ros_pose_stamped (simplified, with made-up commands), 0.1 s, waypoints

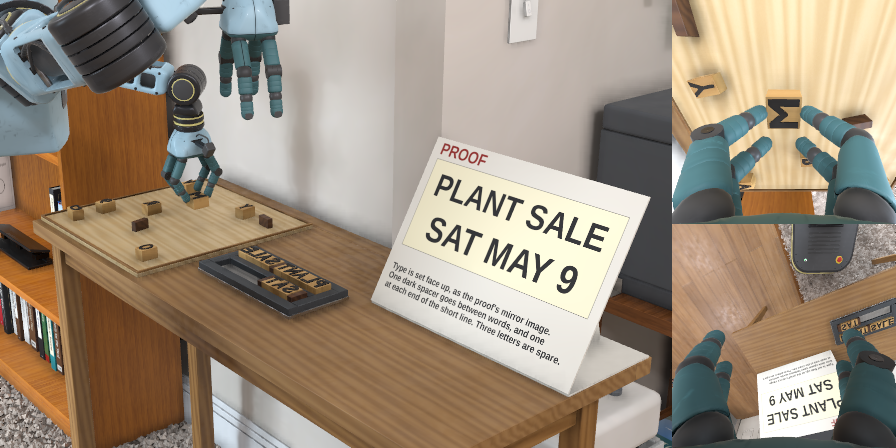R 343 -278 426, 0 0 -100, 0 100 0, 112, tips 19 -66 131, 19 66 131, -19 66 131, -19 -66 131. L 378 421 77, 2 9 -100, -96 -29 -4, 31, tips 19 23 131, 19 -24 131, -19 -21 130, -19 21 130. Base. Camera 47 -1586 736, 28 90 -34, 95 -30 0
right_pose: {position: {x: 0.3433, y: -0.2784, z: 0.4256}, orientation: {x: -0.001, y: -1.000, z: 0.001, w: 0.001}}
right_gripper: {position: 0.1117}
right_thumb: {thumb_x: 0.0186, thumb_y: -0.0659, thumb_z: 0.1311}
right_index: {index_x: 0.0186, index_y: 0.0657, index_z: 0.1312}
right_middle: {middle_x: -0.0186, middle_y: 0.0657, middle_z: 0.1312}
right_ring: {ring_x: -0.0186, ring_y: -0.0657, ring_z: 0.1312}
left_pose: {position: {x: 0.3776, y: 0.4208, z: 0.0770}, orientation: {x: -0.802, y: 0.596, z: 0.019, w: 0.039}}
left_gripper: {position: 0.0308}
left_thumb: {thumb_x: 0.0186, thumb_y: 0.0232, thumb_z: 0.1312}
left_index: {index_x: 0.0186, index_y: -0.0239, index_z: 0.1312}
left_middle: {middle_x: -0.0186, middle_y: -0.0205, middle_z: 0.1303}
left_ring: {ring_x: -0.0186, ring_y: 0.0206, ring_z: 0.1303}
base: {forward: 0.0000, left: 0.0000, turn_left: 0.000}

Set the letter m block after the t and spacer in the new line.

right_pose: {position: {x: 0.3431, y: -0.2787, z: 0.4255}, orientation: {x: -0.001, y: -1.000, z: 0.000, w: 0.001}}
right_thumb: {thumb_x: 0.0186, thumb_y: -0.0658, thumb_z: 0.1312}
left_pose: {position: {x: 0.3883, y: 0.3278, z: 0.0785}, orientation: {x: -0.810, y: 0.584, z: 0.005, w: 0.049}}
left_gripper: {position: 0.0148}
left_thumb: {thumb_x: 0.0186, thumb_y: 0.0181, thumb_z: 0.1302}
left_index: {index_x: 0.0186, index_y: -0.0159, index_z: 0.1297}
left_middle: {middle_x: -0.0186, middle_y: -0.0164, middle_z: 0.1297}
left_ring: {ring_x: -0.0186, ring_y: 0.0165, ring_z: 0.1298}
